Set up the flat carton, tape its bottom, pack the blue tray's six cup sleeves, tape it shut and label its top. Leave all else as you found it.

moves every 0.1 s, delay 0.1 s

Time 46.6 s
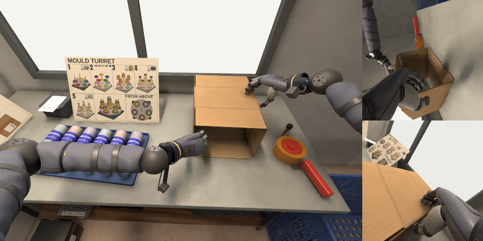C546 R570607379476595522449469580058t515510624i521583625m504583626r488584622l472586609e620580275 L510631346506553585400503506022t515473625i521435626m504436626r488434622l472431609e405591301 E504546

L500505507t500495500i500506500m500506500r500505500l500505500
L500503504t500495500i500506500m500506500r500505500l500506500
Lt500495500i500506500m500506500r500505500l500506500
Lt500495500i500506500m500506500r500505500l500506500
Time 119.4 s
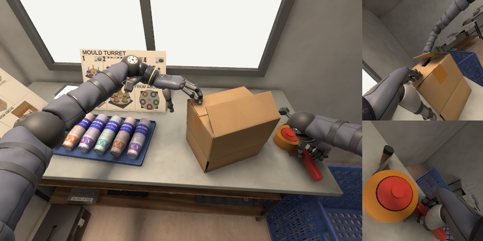C546 R621648342506599486598497519016t516531624i521563626m504560624r488559620l473556609e623570275 L502604365545588486413547513096t515510624i521396625m504396625r487395622l472398603e418579313 E504546

Re495477510 Lm500523501
Re493477512
Re493478512
hold
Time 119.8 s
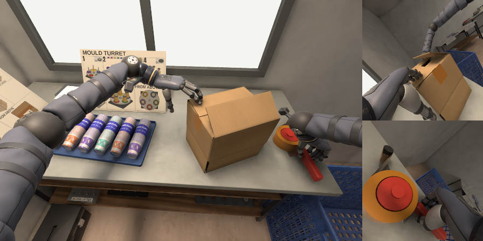C546 R621648342506599486598497519016t516531624i521563626m504560624r488559620l473556609e621560280 L502604365545588486413547513096t515510624i521396625m504396625r487395622l472398603e418579313 E504546

Rt499528489r500498499 Lm500523502
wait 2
Rt499520493i499486495m501493497
Rt500506498i500496499m500498499r500499500
Rt500499500i500501500m500501500r500501500l500501500
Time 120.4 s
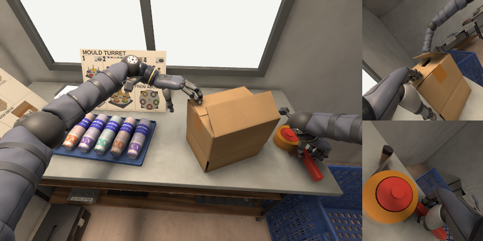C546 R621648342506599485598497519016t515531624i521563626m504561624r487558620l473556609e619557282 L502604365545588486413547513096t515510624i521396625m504395625r487395622l472398603e418579313 E504546

Rt500498500i500502500m500502500r500503500l500503500
Rt500497500i500503500m500503500r500504500l500504500
Rt500496500i500504500m500504500r500505500l500506500
Rt500489499i500511499m500513500r500513501l499514501
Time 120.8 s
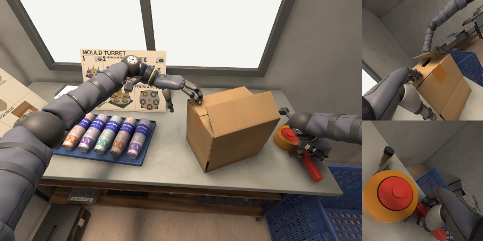C546 R621648342506599486598497520022t515528624i521566626m504563625r487561620l473559609e619557282 L502604365545588486413547513096t515510624i521396625m504395625r487395622l472398603e418579313 E504546

Rt500491500i500509499m500511500l499513501
Ri500505499r500509501l500512500
Rt500499500l500507500
Rr500502500
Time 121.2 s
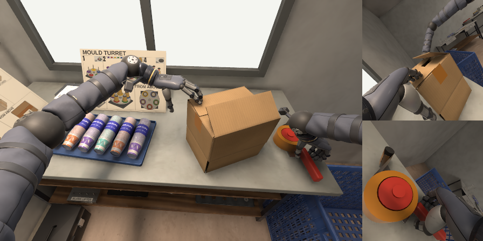C546 R621648342506599486598497520042t515518624i521576625m504575625r487574621l472573610e620557282 L502604365545588486413547513096t515510624i521396625m504395625r487395622l472398603e418579313 E504546

Rl500502500e503503497 Lm501524501
R500500501e502506497
hold
hold
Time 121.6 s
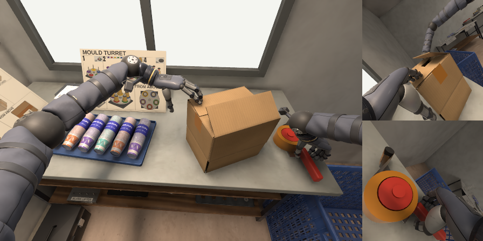C546 R621648342506599486598497520042t515518624i521575625m504575625r487576621l472578609e620558281 L502604365546588486413547513096t515510624i521396625m504395625r487395622l472398603e418579313 E504546

R500500501
R500499501
R500494501
R500488501
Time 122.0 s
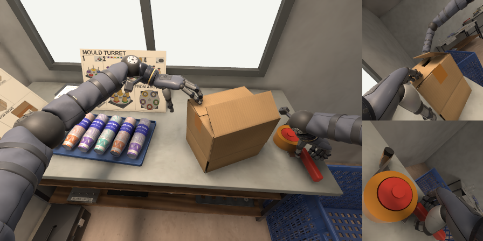C546 R621648342506599486598497520042t515518624i521575625m504575625r487576621l472578609e620558281 L502604365546588486413547513096t515510624i521396625m504395625r487395622l472398603e418579313 E504546

R500480501
R499473502500499500500
R496465504500496500500
R492459505500493499500e505481491
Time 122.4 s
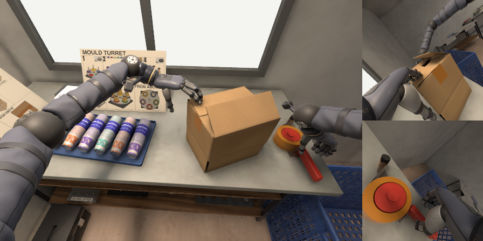C546 R621639342506599486598497520042t515518624i521575625m504575625r487576621l472578609e622555278 L502604365546588486413547513096t515510624i521396625m504395625r487395622l472398603e418579313 E504546

R489453506500489497500e503477492
R486450508500486496500
R480451511500482496500
R474456514501479496500
